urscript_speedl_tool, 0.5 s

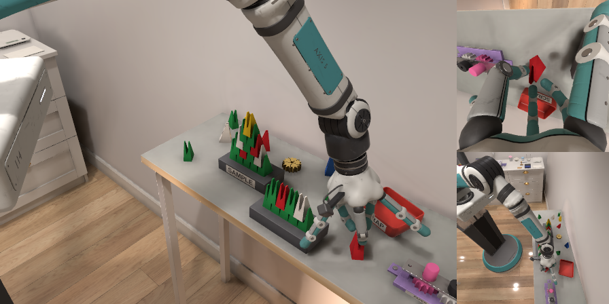R 255 592 558, 24 96 -15, 14 12 98, 30, tips 0 -23 147, 110 -36 132, 14 19 147, -13 18 147, -111 -36 131. Base. Camera 652, -1 58 82, 100 2 0

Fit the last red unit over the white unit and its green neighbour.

speedl(in_tool([0.007, 0.002, 0.023, 0.00, 0.00, 0.00]), a=5)
rq_move(207)
set_thumb([0.000, 0.000, 0.000])
set_index([0.000, 0.000, 0.000])
set_middle([0.000, 0.000, 0.000])
set_ring([0.000, 0.000, 0.000])
set_little([0.000, 0.000, 0.000])
set_base([0.000, 0.000, 0.000])
